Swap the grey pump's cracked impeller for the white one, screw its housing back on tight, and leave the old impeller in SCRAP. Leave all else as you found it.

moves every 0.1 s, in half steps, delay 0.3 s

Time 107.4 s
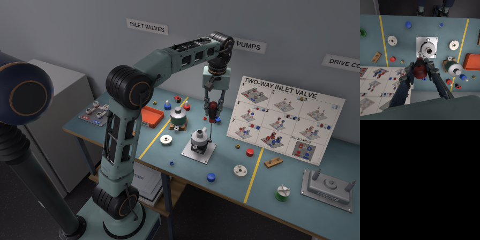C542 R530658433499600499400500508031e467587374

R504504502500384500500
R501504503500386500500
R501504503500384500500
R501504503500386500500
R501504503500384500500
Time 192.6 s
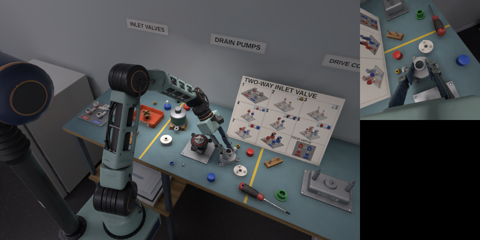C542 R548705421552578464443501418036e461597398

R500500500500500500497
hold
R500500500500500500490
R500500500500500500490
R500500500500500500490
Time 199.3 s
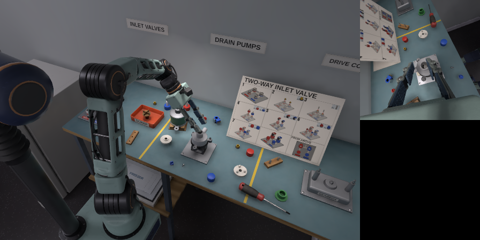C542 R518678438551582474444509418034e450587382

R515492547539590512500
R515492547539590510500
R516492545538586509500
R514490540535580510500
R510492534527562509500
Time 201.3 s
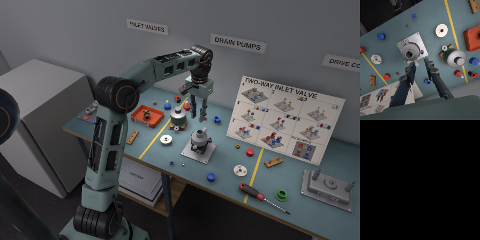C542 R515673441500600500420500560030e455597381

B457501500
B469501500
B483501500
hold
hold
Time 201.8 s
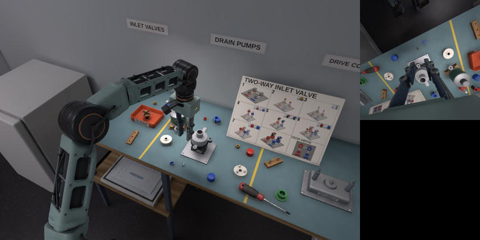C542 R501673415500600501420500560030e441597354

hold
hold
hold
hold
R501530498
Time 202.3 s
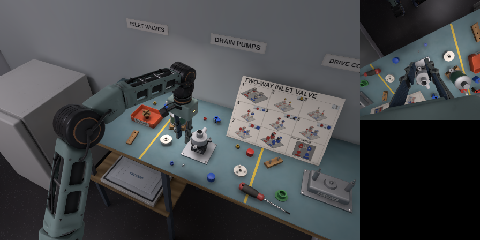C542 R500673414500600500420500560030e439597351

R501564498
R501592498
R501604498
R502598496501500498500
R501588498
R500568500
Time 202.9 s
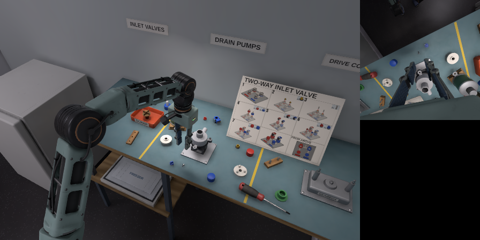C542 R500685413500600500420500560030e439599352

R500554500
R500528500
R500508500
hold
hold
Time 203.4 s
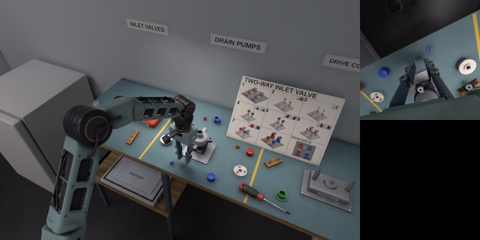C542 R501706413501600500420500560030e441603357

R504508502498502499492
R505516504498504499500
R505518504
R502516501
R500514500
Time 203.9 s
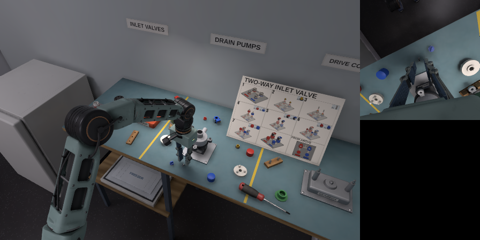C542 R501709413501600500421501561023e441603358

R500514500
R500510500
hold
hold
R500500500500500500478
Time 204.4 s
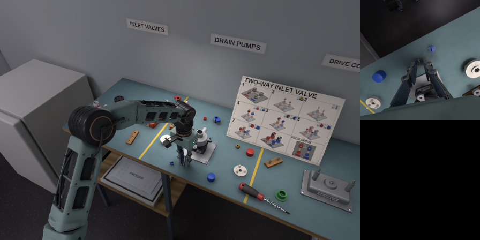C542 R501713414501600500421501562022e442605360

hold
hold
hold
hold
hold
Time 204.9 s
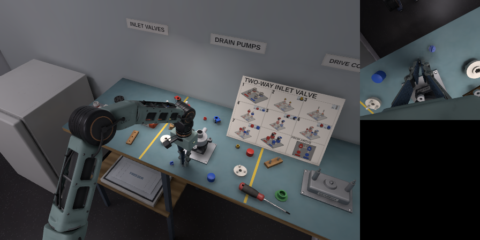C542 R501713414501600500421501562009e442605360

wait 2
R500472500
R500442500
R500426500
R502426501503500499500
R505428503511500492500e476468466
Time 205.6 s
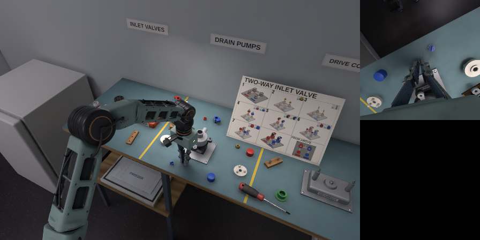C542 R501709414501600500421501562008e442605359

R506430505520500485500
R506448505528500478500
R510468507533500474500
R512482508535498473500
R512488508535498474500
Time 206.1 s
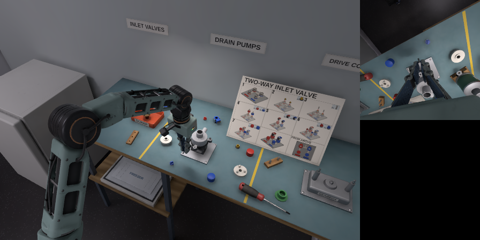C542 R502690414509599511421500562008e437596350

R510492507535500474500
R510494507535500474500
R509494509535500474500
R509494509535500474500
R509496504525500481500
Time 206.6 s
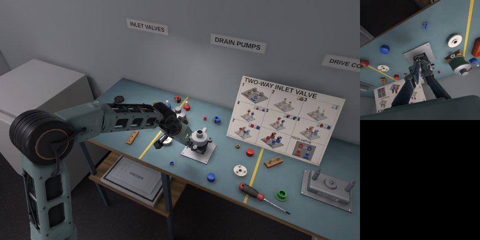C542 R505686416532586541421500561008e430586332

R509496500515500487500
R505496503511500490500
R505496503512500488500
R503498504514500489500
R504498506520498485500
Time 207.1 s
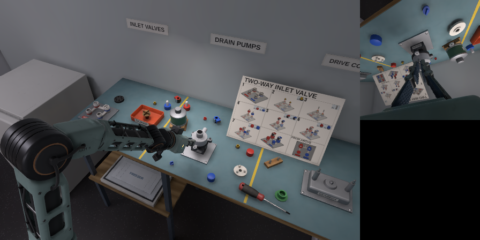C542 R507685417546567559421500561008e433584322

R507498508527498480500
R508500511534498476500
R508504511535498474500
R507514508530500479500
R506528505520500485500
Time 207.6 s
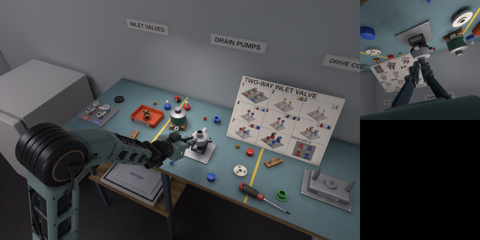C542 R509684418554547570421501561008e441585319

R504536502511500490500
R503538499e545530526
R501524498e526518510
R500508500
hold
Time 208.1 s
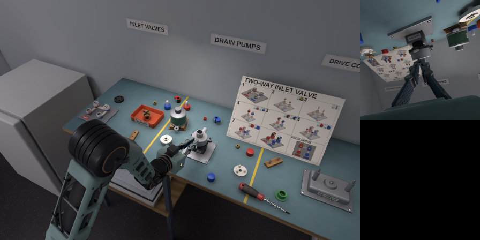C542 R510691420559524577420501561008e457593330

hold
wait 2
R503504499
R503508499
R501508498
R500506500
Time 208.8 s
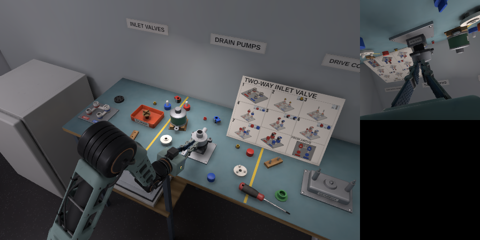C542 R510693420559524577421501561008e460596332

R500506500
R500506500
R500506500
R500506500
hold
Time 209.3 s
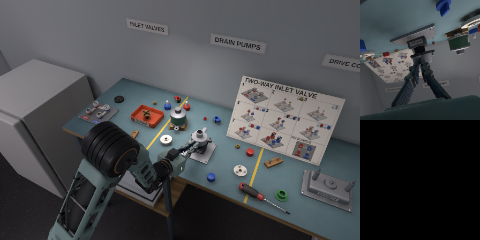C542 R511695420559524577421501561008e462597333

hold
hold
hold
R498500499500500500510
hold
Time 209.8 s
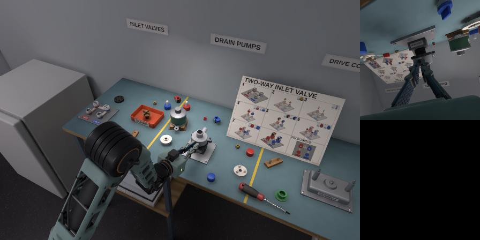C542 R511696420559524577421501561008e463598333

hold
hold
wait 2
R495492493
R490484484500500500534
R484468479
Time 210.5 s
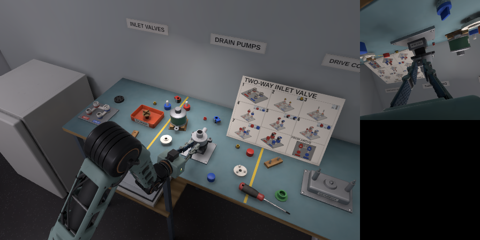C542 R510696420559524577421501561018e463598333

R483452476
R479438474
R480434473
R483440476
R487448480
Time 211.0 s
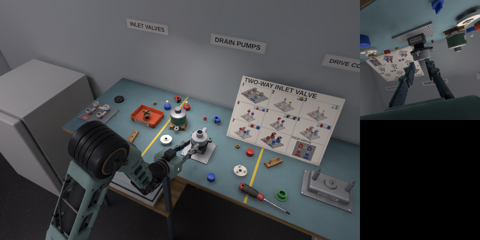C542 R507689416559524577421501561040e455592328

R492472489
hold
R501500503
hold
R500500500496500503500
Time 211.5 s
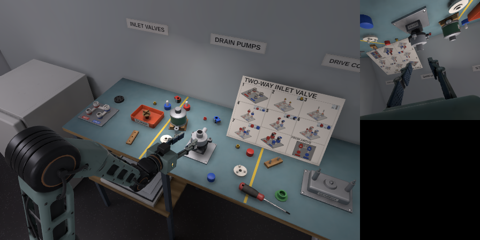C542 R503675410559524577421501561052e438584316

R504504502483500512500
R506506501469500523500
R507506499460500532500
R506506496458500531500
R504504495467500522500
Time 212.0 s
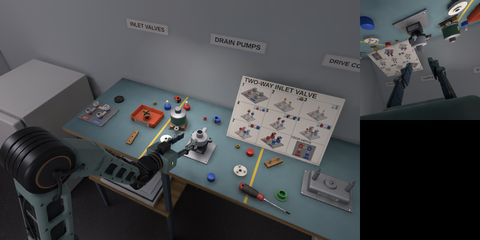C542 R504676410558530576421501561052e436583314

R501504498480500515500
R497504501489500510500
R500504500489500508500
R503504499489500508500e498500513
R503502499488502507500
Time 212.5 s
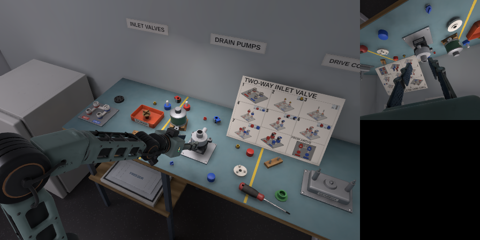C542 R505677410547563562420501560052e428582310

R500502500488500507500
R504502497490500506500
R507504495483498512500e507504519
R509508491466496519500
R515512483453490524500
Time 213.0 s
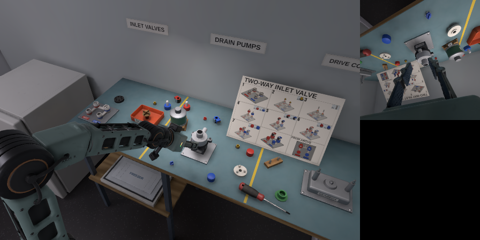C542 R505677410542572554420501560052e429582312

R530516466446484520500
R540520446442472514500
R551524422441456503500
R561528405442444496500
R567530397444440493500
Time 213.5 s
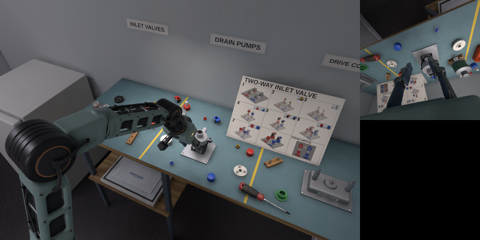C542 R509680405526592529416507553052e437585323

R568530400446440492500
R567528397445438489500
R567528397445438489500
R570528396444438491500
R571528399444438491500
